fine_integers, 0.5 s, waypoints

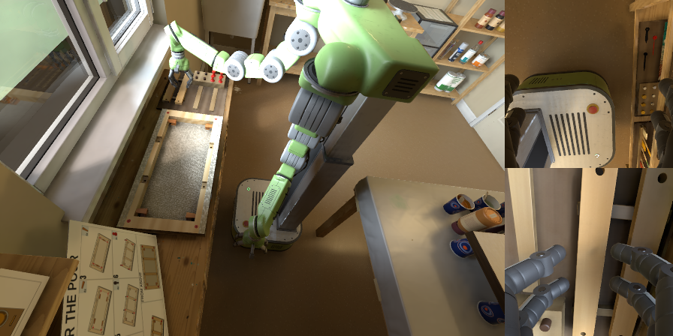R 590 -375 853, -1 2 -100, 99 12 -1, 42, tips 18 -29 147, 18 29 147, -18 29 146, -18 -29 147. L 148 348 572, 0 0 -100, 99 -11 0, 126, tips 18 74 147, 18 -74 147, -18 -74 147, -18 74 147. Base. Camera 276 654 1636, -9 -57 -82, -99 -5 14
59017,-37456,85295,-20737,-23353,-122,4180,1842,-2898,14663,1842,2882,14700,-1842,2884,14648,-1842,-2878,14687,14809,34810,57215,-23426,-20907,-14,12610,1842,7399,14658,1842,-7407,14654,-1842,-7406,14654,-1842,7407,14654,0,0,0

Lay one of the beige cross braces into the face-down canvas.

59326,-39917,85267,-22112,-22302,-78,4192,1842,-2906,14661,1842,2892,14694,-1842,2863,14638,-1842,-2888,14681,14805,34826,57204,-23433,-20914,11,12610,1842,7400,14657,1842,-7408,14653,-1842,-7409,14653,-1842,7408,14653,-5,-25,-3
